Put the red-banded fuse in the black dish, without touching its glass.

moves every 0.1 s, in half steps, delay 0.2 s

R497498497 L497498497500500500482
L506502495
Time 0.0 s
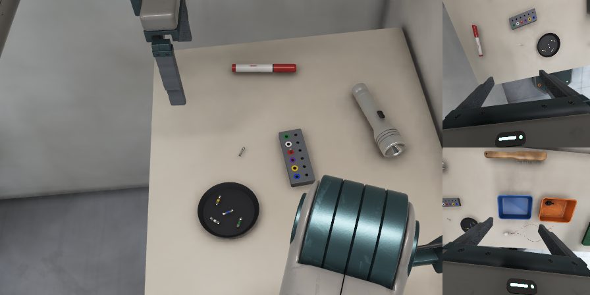C556 R514646282500600500496500400128e478597206 L467654391500600500496500400128e401613437

L521508490500500500465e522494495
L542516485e538486489
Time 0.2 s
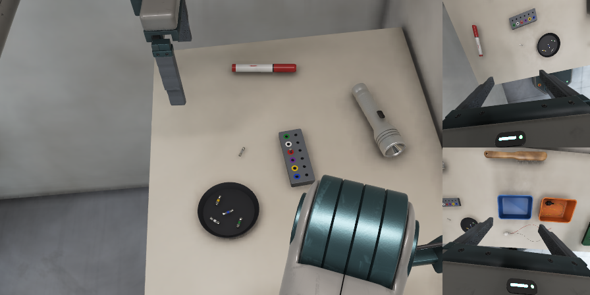C556 R514646282500600500496500400128e478597207 L467654391500600500496500400114e401613437

L564526477500500500482e557482483
R499498498 L585536470e569470476
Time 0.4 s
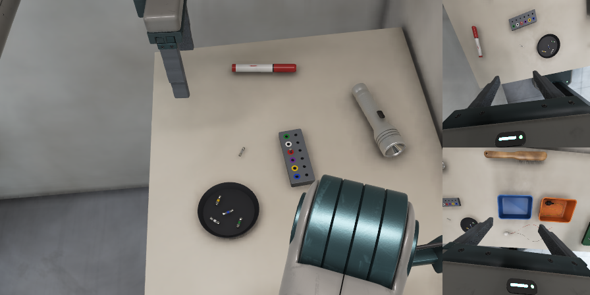C556 R514646282500600500496500400128e478597207 L469655390500600500496500400093e402612437

L599548465502500499482
L608556463500500497500
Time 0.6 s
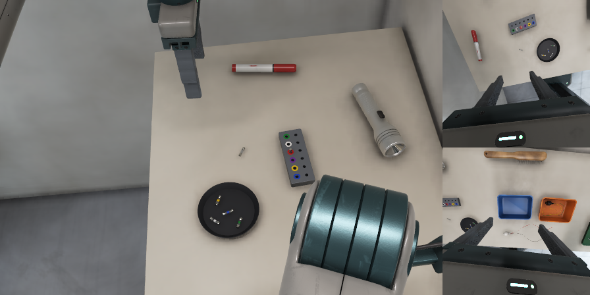C556 R514646282500600500496500400128e478597207 L475657389499600500496500400075e406611436

L609562462500500497483e595484461
L608570463e598500461
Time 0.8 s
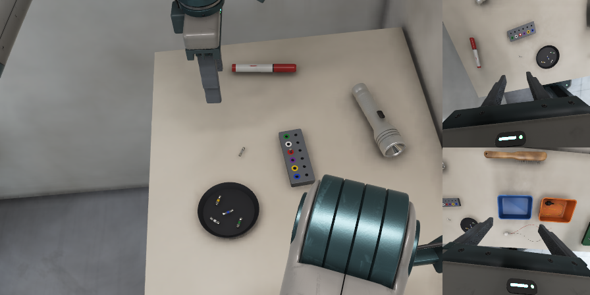C556 R514646282500600500496500400128e478597207 L483661386499600500497500400057e412608433

L604578464500500497482
L595590466
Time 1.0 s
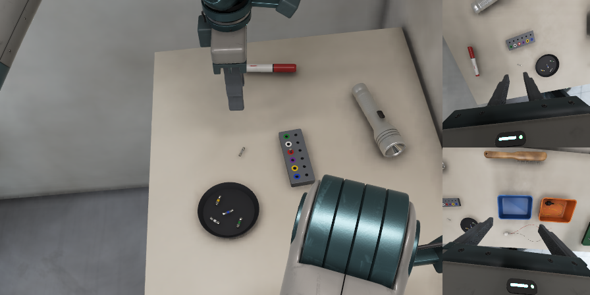C556 R514646282500600500496500400128e478597207 L492666383499600500497500400040e419605430

L585600470
L566598475
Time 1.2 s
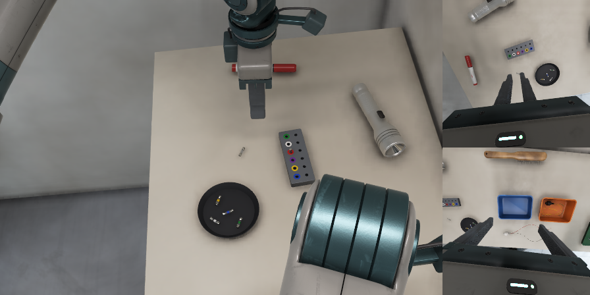C556 R514646282500600500496500400128e478597207 L500673381499600500497500400022e427606427

L547588484
L526568491e532520486
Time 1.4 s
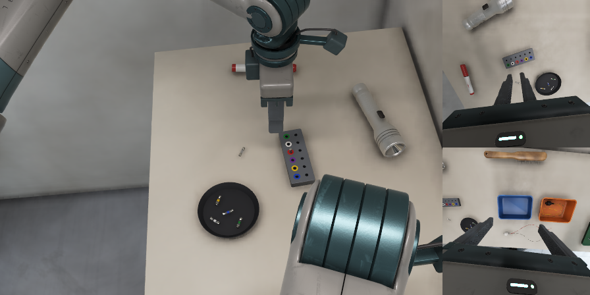C556 R514646282500600500496500400128e478597207 L507681378499600500497500400022e434607424

L512548495e518514493
L503530497e507506496
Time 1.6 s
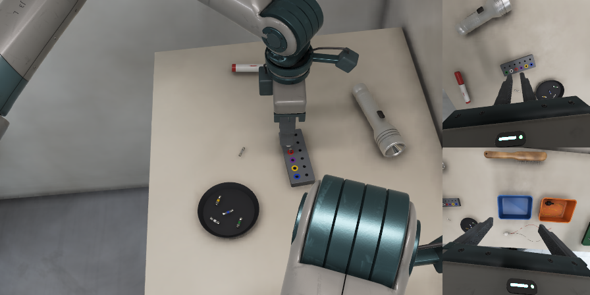C556 R514646282500600500496500400128e478597207 L511688377499600500497500400022e439609422

Le506506498
hold
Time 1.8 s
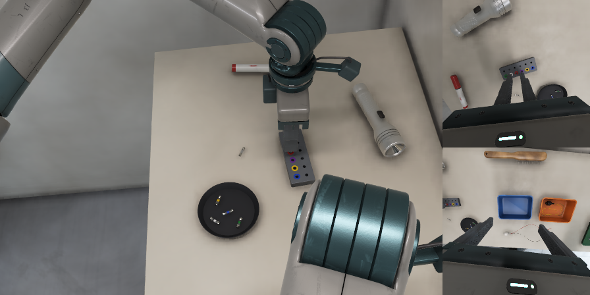C556 R514646282500600500496500400128e478597207 L512692377499600500497500400022e440610421

hold
hold
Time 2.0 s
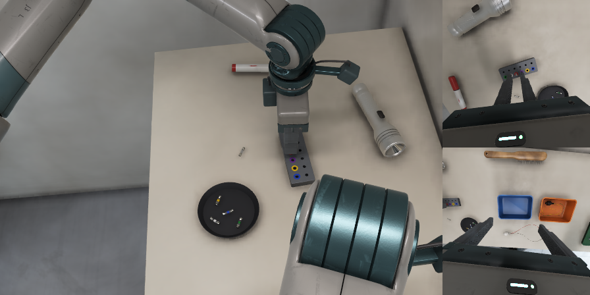C556 R514646282500600500496500400128e478597207 L512694377500600500497500400022e440611421

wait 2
L497496497
L496496495
L496494495
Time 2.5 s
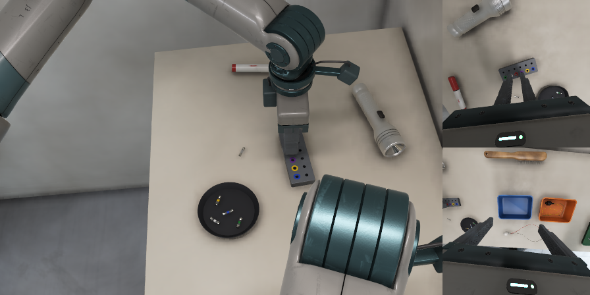C556 R514646282500600500496500400128e478597207 L512694377500600500497500400022e440611421

hold
hold
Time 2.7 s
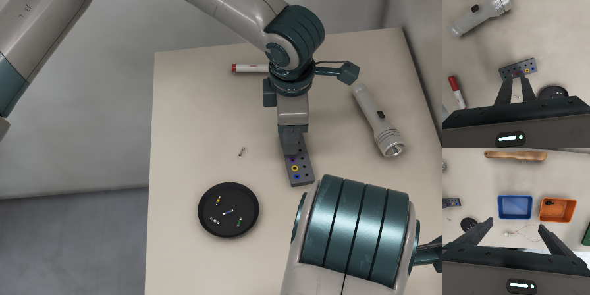C556 R514646282500600500496500400128e478597207 L512694377500600500497500400022e440611421

hold
L497500500
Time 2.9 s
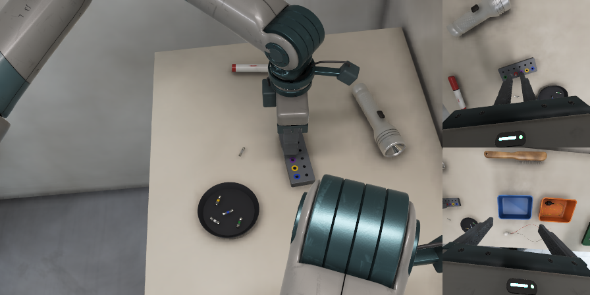C556 R514646282500600500496500400128e478597207 L511693376500600500497500400022e440611421

L500508500
L498516501e506516500
L500520500e507526502
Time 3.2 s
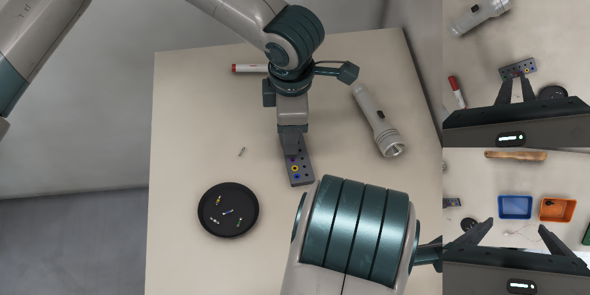C556 R514646282500600500496500400128e478597207 L511693376500600500497500400022e440611421

L500520500e507526502
L499516498e508524501
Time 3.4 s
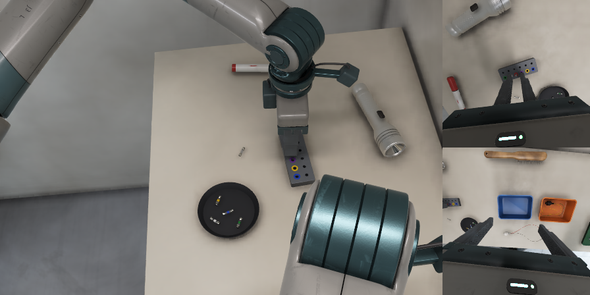C556 R514646282500600500496500400128e478597207 L512695377500600500496500400022e441611421

L499512498e506516500
Le504508499
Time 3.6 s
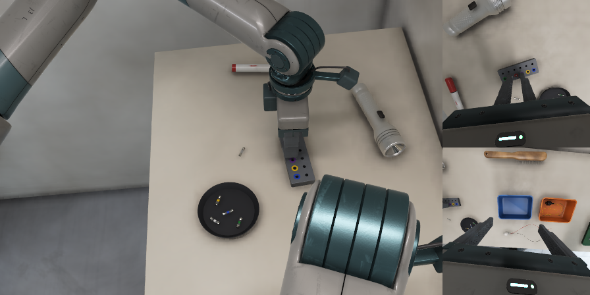C556 R514646282500600500496500400128e478597207 L512697377500600500496500400022e441614422

hold
hold
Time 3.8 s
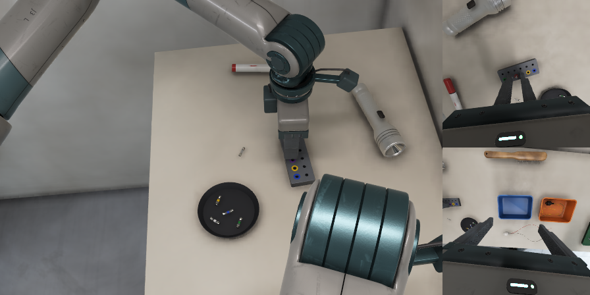C556 R514646282500600500496500400128e478597207 L512698377500600500497500400022e441615422

L499498498500500500478
hold
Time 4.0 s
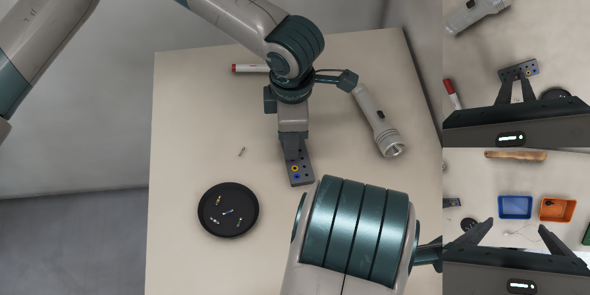C556 R514646282500600500496500400128e478597207 L512698377500600500497500400022e441615422

hold
hold
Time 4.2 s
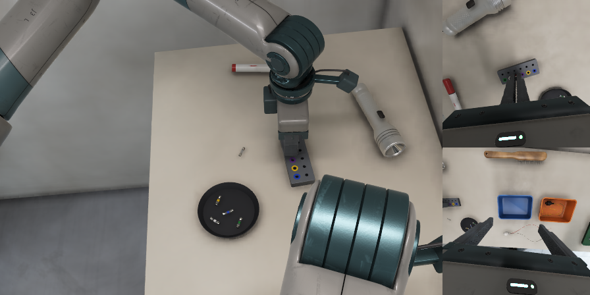C556 R514646282500600500496500400128e478597207 L512698377500600500497500400004e441615422

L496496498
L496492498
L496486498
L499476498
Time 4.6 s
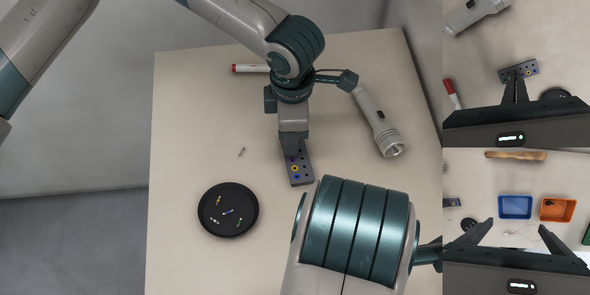C556 R514646282500600500496500400128e478597207 L512698377500600500497500400004e441615422

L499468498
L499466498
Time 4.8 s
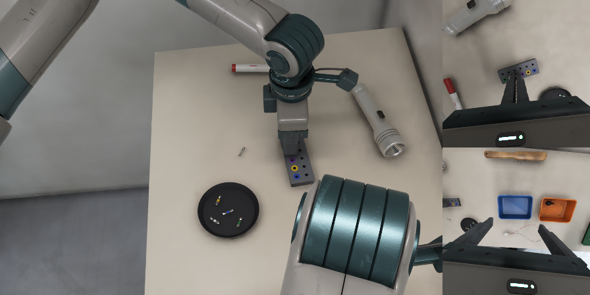C556 R514646282500600500496500400128e478597207 L512697377500600500497500400004e441615422

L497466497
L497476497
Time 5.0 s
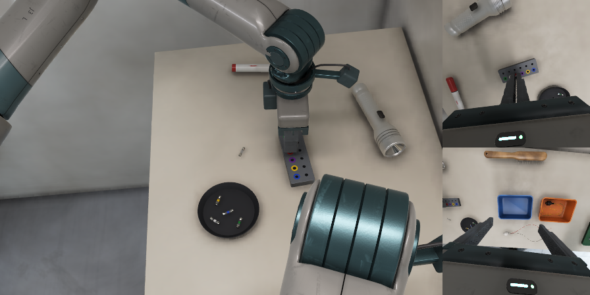C556 R514646282500600500496500400128e478597207 L512695377500600500497500400005e440615422

hold
hold
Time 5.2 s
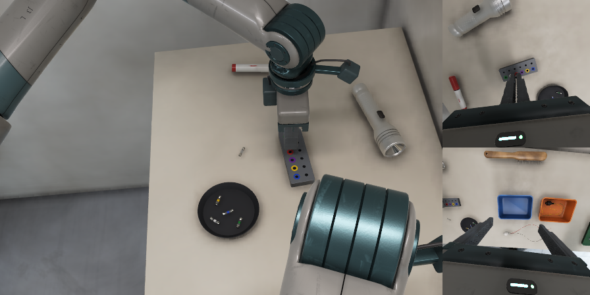C556 R514646282500600500496500400128e478597207 L512693377500600500497500400005e440614422

hold
hold
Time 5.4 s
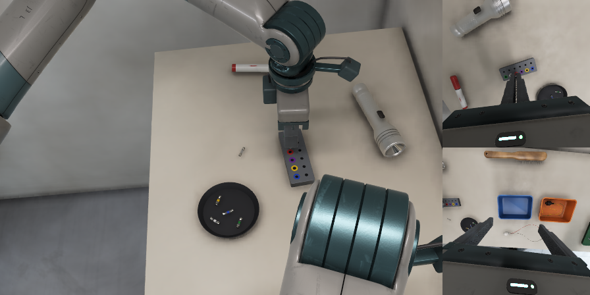C556 R514646282500600500496500400128e478597207 L512692377500600500497500400004e440613422

L487490490
L475484480
L455480465
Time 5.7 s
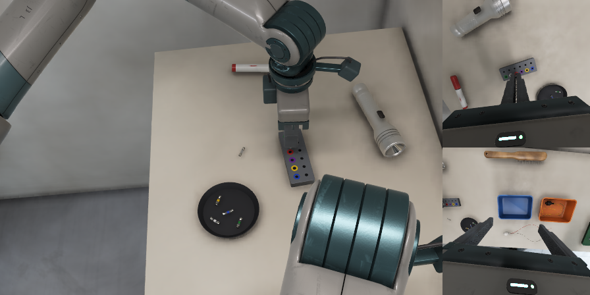C556 R514646282500600500496500400128e478597207 L512692377500600500497500400004e440613422

L437480451e485490507
L421484438e484486506
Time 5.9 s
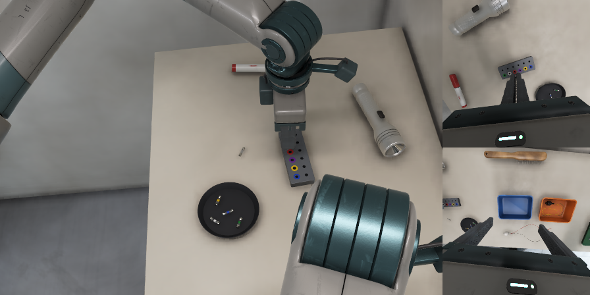C556 R514646282500600500496500400128e478597207 L510690375500600500497500400004e440613422

L409490428
L403500423
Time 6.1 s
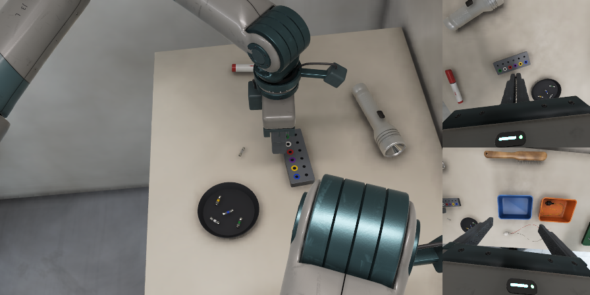C556 R514646282500600500496500400128e478597207 L505689371500600501497501400004e438612423

L403508423
L415518434
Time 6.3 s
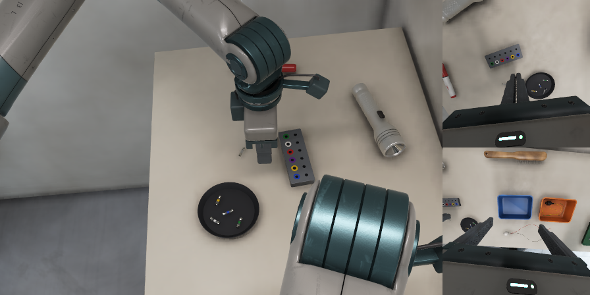C556 R514646282500600500496500400128e478597207 L498688366501600501497501400004e436611424

L432524448
L455528465
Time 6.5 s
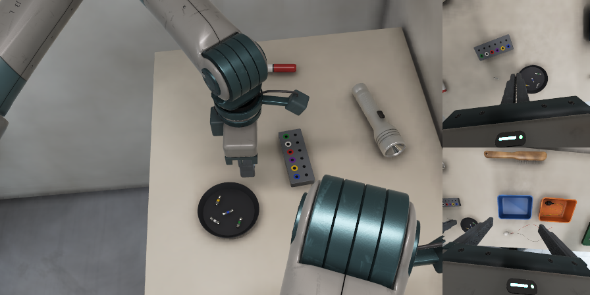C556 R514646282500600500496500400128e478597207 L490689360501600501497501400004e436611424

L475526480
hold
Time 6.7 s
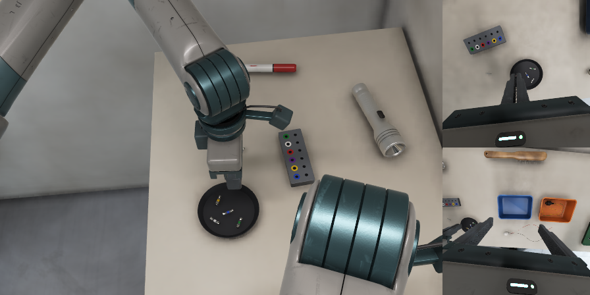C556 R514646282500600500496500400128e478597207 L485691356500600501496501400004e436611424

L493508495
hold
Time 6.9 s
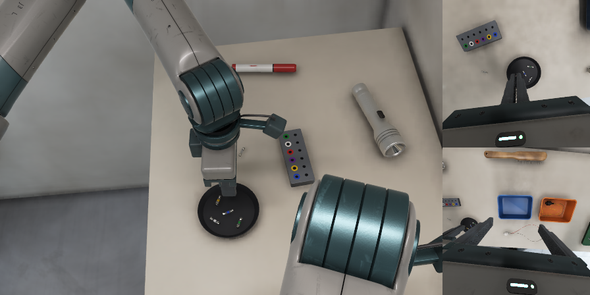C556 R514646282500600500496500400128e478597207 L483694354500600500497500400004e437612424

hold
hold
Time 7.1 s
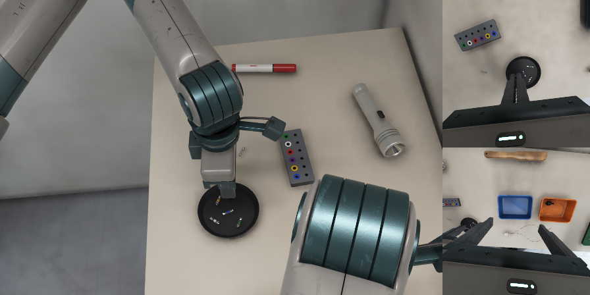C556 R514646282500600500496500400128e478597207 L483694354500600500497500400004e437612424

L499508498
L499516498e506502498
L499520498
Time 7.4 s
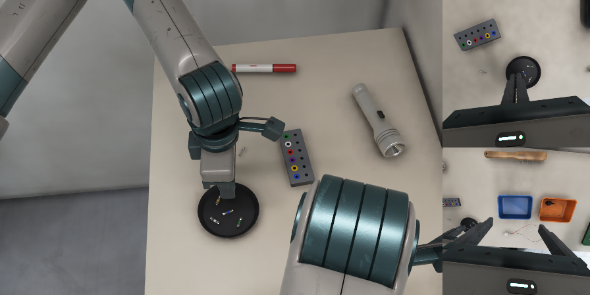C556 R514646282500600500496500400128e478597207 L483695354500600500497500400004e437613424

L497516497500500500516
L497510497
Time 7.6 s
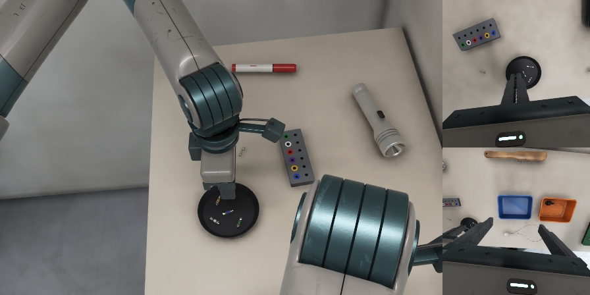C556 R514646282500600500496500400128e478597207 L483696354500600500497500400004e437613424

hold
hold
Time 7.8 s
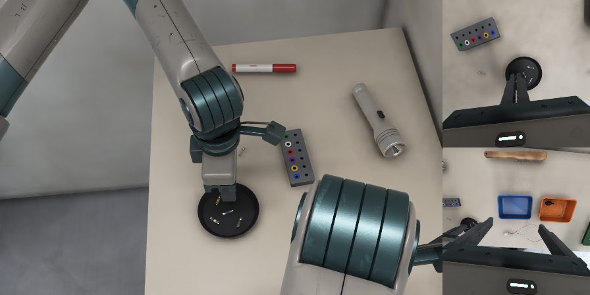C556 R514646282500600500496500400128e478597207 L483697354500600500497500400018e437613424

hold
hold
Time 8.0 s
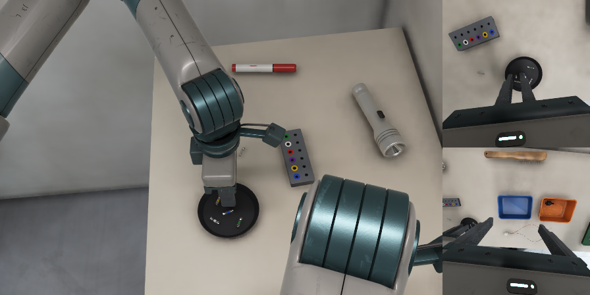C556 R514646282500600500496500400128e478597207 L483698354500600500497500400020e438613424

hold
L499476498
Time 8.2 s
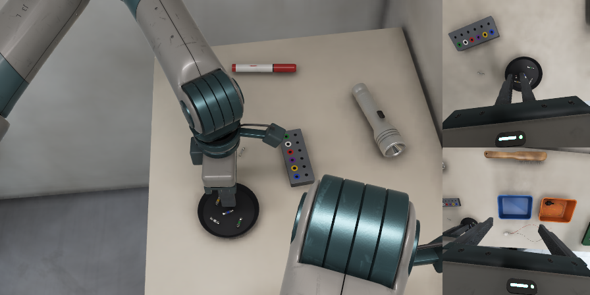C556 R514646282500600500496500400128e478597207 L483698354500600500497500400020e438613424

L499452498499500498540
L499418498
L496392498500500500540e485458497
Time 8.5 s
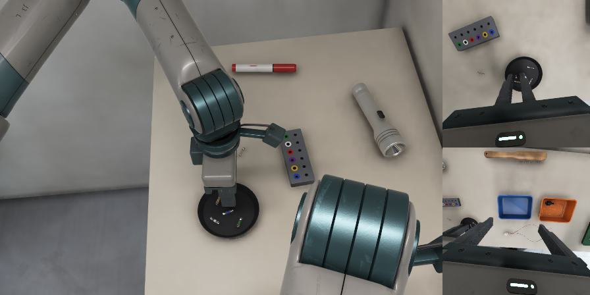C556 R514646282500600500496500400128e478597207 L483698354500600500497500400020e438613424

L496382498500500500540e486452493
L497386497501500502540e491450489
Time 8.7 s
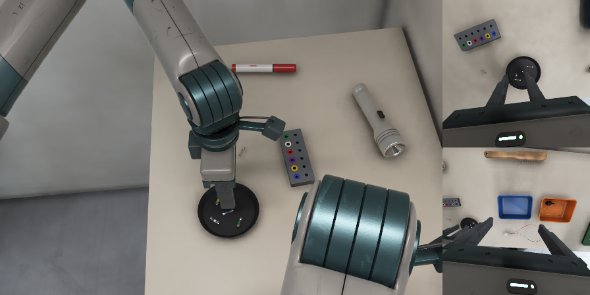C556 R514646282500600500496500400128e478597207 L483693354500600500497500400058e436612424

L497420497500500500512
L499454498
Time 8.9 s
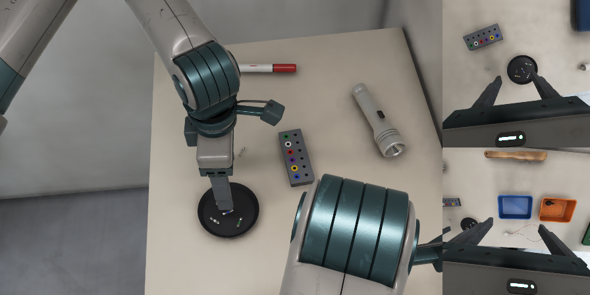C556 R514646282500600500496500400128e478597207 L483683354500600500497500400098e434608424

hold
hold
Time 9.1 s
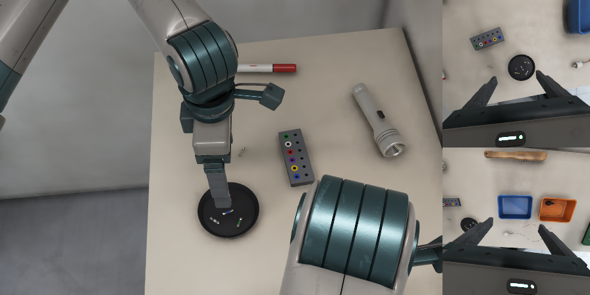C556 R514646282500600500496500400128e478597207 L483675354500600500497500400110e433604423

hold
hold
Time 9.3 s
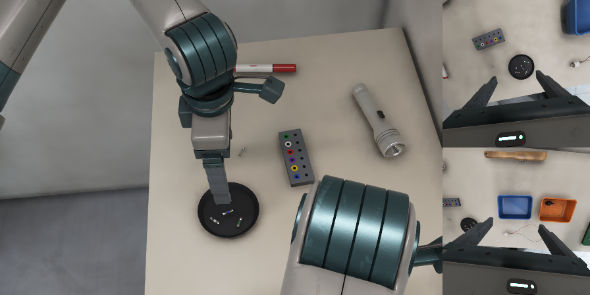C556 R514646282500600500496500400128e478597207 L483673354500600499497499400110e433604423

hold
hold
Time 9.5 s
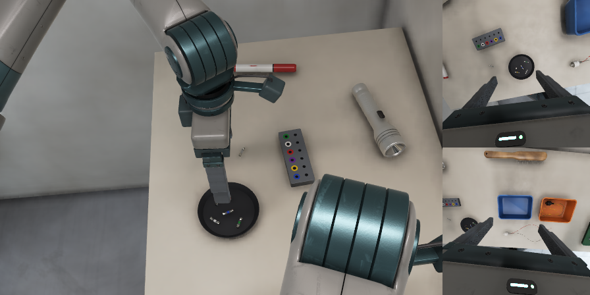C556 R514646282500600500496500400128e478597207 L483673354500600499497499400110e433604423

hold
hold
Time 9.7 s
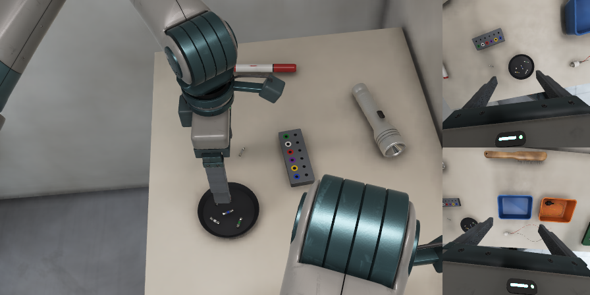C556 R514646282500600500496500400128e478597207 L483673354500600499497500400110e433604423

hold
hold
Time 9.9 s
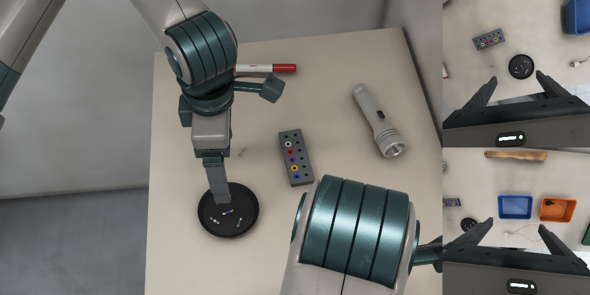C556 R514646282500600500496500400128e478597207 L483673354500600500497500400110e433604423

hold
hold
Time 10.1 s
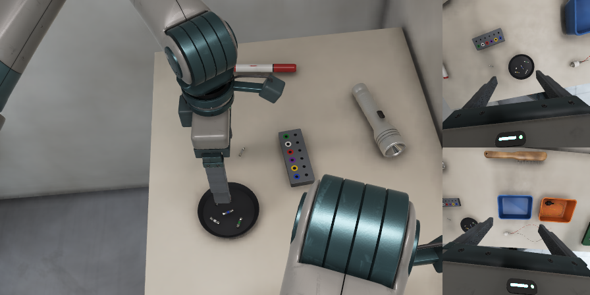C556 R514646282500600500496500400128e478597207 L483673354500600500497500400110e433604423

done
